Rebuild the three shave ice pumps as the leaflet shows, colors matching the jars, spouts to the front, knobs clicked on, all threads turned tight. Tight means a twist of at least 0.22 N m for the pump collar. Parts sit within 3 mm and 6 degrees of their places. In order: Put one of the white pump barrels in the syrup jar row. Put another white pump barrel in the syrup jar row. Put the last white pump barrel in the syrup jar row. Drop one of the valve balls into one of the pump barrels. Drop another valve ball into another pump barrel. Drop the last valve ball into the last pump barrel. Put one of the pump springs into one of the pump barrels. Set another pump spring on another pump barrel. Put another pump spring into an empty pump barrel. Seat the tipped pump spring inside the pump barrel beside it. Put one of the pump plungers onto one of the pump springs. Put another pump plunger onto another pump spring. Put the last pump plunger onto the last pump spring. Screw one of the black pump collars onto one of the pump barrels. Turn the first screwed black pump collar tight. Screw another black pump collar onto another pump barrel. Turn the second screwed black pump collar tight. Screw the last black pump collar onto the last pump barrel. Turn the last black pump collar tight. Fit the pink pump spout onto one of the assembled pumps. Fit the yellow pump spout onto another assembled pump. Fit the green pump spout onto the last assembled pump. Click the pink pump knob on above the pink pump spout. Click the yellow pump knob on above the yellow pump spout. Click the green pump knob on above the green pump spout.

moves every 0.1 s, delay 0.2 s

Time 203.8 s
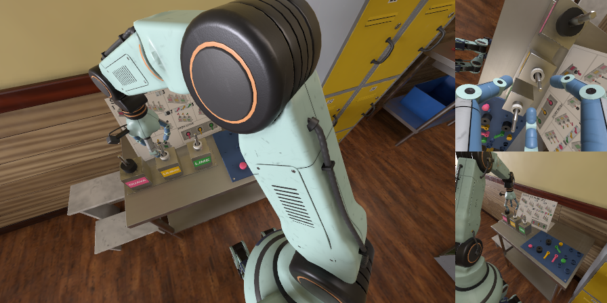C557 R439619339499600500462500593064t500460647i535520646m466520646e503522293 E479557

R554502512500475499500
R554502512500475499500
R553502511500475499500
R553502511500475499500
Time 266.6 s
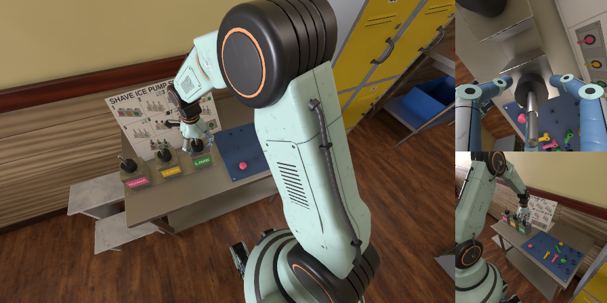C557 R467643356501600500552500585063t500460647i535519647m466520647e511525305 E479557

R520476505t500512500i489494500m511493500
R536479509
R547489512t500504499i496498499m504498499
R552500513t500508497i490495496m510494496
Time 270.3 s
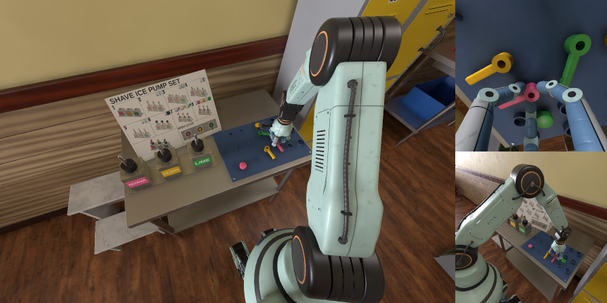C557 R556671380500600499550500586019t500483647i516509647m485508647e549538328 E479557

R494468498
R487459496
R477457493i481491489
R468460490
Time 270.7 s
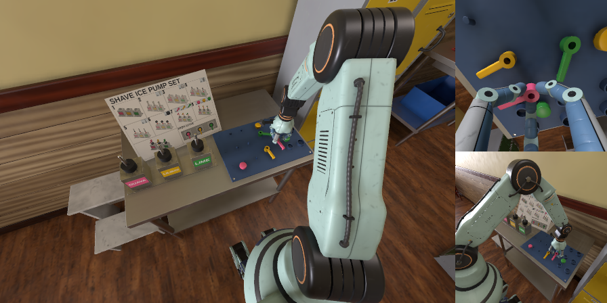C557 R555663379500600500550500587017t500484646i515508646m486508647e548532324 E479557

R461466488500501500500
R457472487
R454476486499501500500
R452480485
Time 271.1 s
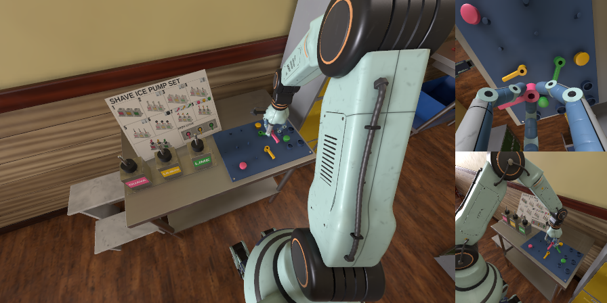C557 R542645375501600500551500586017t500484646i515508646m486508647e541522312 E479557

R451483485
R450485485500501501500
R451486485
R450485485499501501500
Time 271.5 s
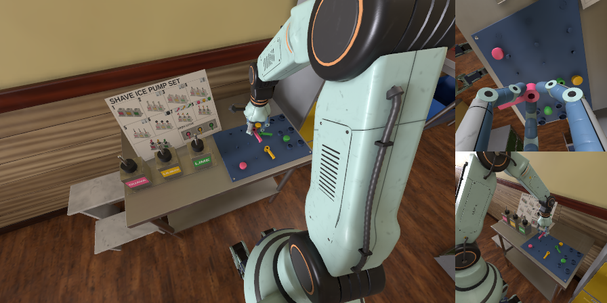C557 R521636368501600500551500586017t500484646i515508646m486508647e534517303 E479557

R450485485499501501500i481492490m519488488
R451485485500501501500
R451486485500501501500
R450485485
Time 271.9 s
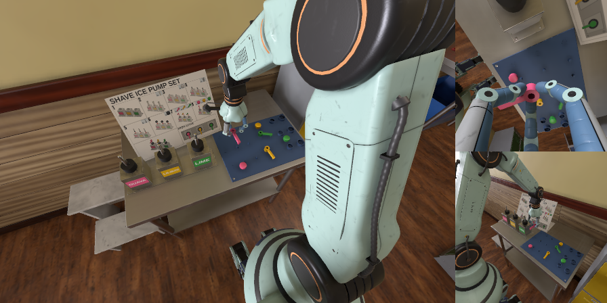C557 R499629362501600500553500585017t500484646i515508646m486508647e528515298 E479557

R450485485499501500500
R450485485
R451486485500501501500
R451486484500501501500
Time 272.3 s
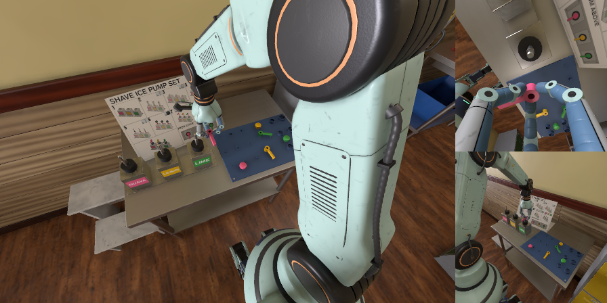C557 R478622355501600500554500584017t500484646i515508646m485508647e522515295 E479557

R451485485500501501500
R450485485500501501500
R451486485
R451486485500501500500
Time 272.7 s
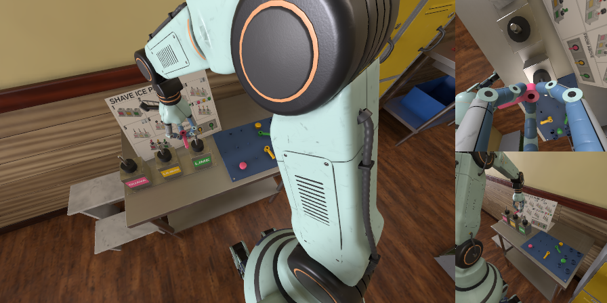C557 R456616348501600500555500583017t500484646i515508646m485508647e514517294 E479557

R451486485
R450487485499501501500
R449490485499501501500
R449494485500501501500
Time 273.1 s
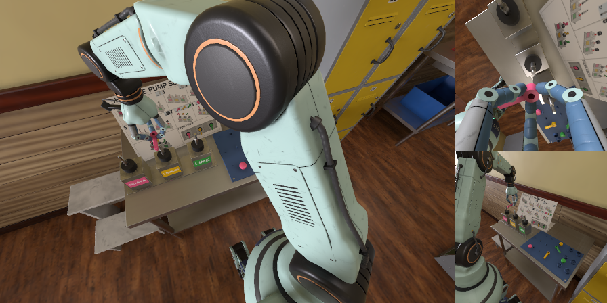C557 R434610341501600500556499583017t500484646i515508646m485508647e503523294 E479557

R450502485
R455511486500501501500
R469521490
R485525495
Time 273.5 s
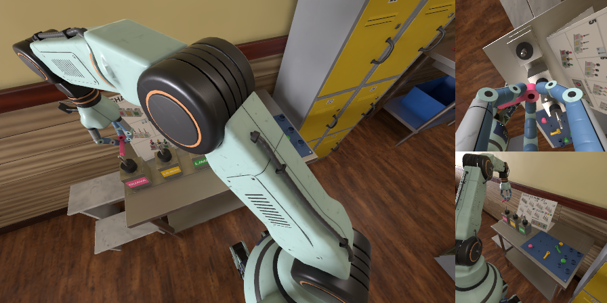C557 R412607334501600500558500582017t500484646i515508646m485508647e488534294 E479557

R495517499
R499508500
R500503500i482492490m520489487
hold
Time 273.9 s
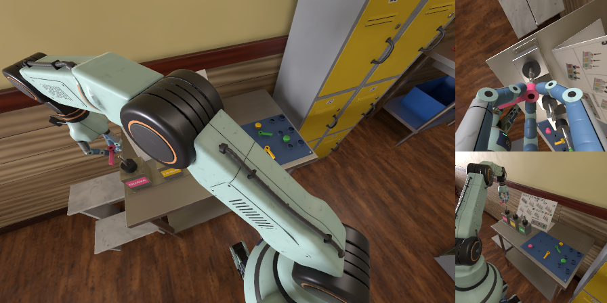C557 R403616331500600500558500581017t500484646i515508646m485508647e481542294 E479557

hold
R501505500500497500500
R501511501500495500500
R500513501
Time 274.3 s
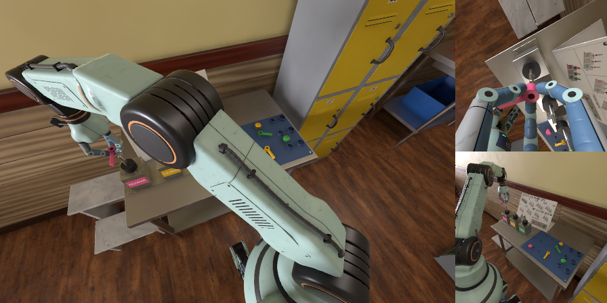C557 R403617331500600499558500581017t500484646i515508646m485508647e481542294 E479557

R500513500
R500512500
R500511500
R500512500
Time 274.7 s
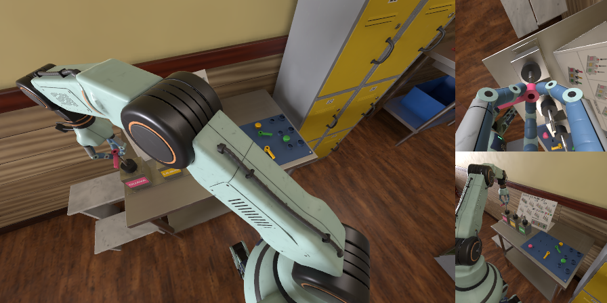C557 R403622331500600499555500584017t500484646i515508646m485508647e480543294 E479557

R500512500
R500511500
R500510500t500510495i486494493m516492491
R500507500t500503499i495498498m506497498
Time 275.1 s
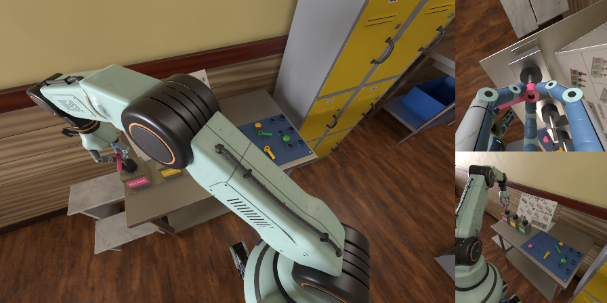C557 R403626331500600499555500584017t500484646i515508646m485508647e480544295 E479557

R500504499t500499500i501500500m499500500
Rt500497500i503502500m497501500
R500500500t500495500i504502500m496502500
Rt500490500i508505500m492505499
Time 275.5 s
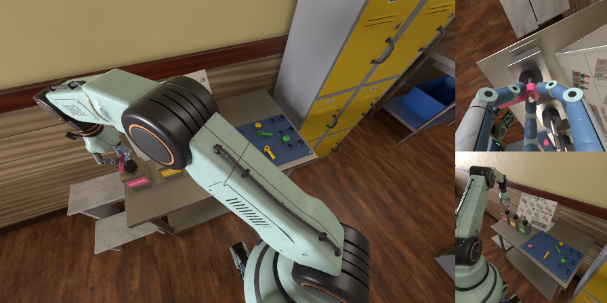C557 R403630331500600499555500584019t500483646i516509646m484508647e479545295 E479557

Rt500492500i506504500
Rm496503500
R500498500t500499500
R501489500
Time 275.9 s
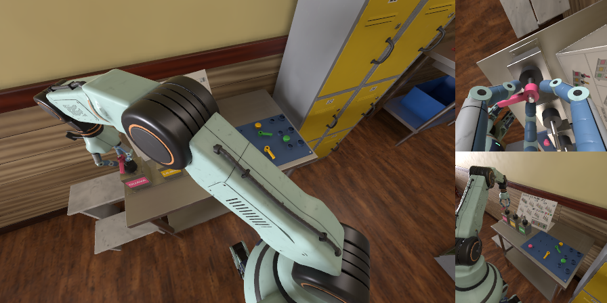C557 R403630331500600499555500584035t500474646i522512646m478512646e479545295 E479557

R504479501
R517473504
R532472509
R544479512
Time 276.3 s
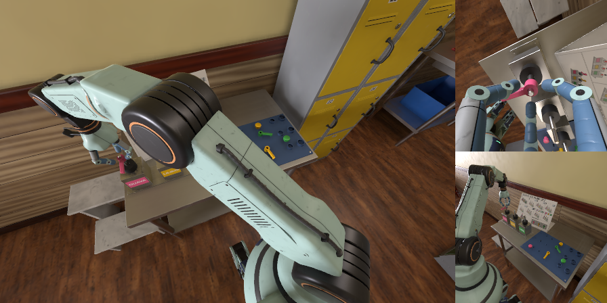C557 R404625331500600500555500584038t500473646i523513646m477513647e481543295 E479557

R550489513
R551497513
R552501514
R552504514
